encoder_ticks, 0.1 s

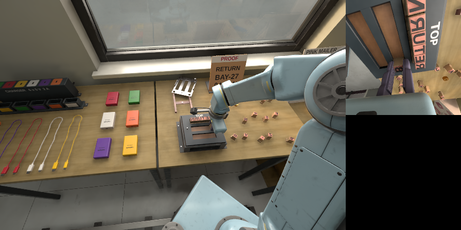R joints -33 25 14 120 -20 40 89, 363 297 82, 1 2 -100, 72 70 2, 18. Torso joints 502. Base. Camera -4 229 628, 45 35 -82, 62 -78 0
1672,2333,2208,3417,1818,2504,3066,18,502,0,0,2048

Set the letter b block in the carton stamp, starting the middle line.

1671,2334,2207,3418,1818,2502,3067,28,502,0,0,2048
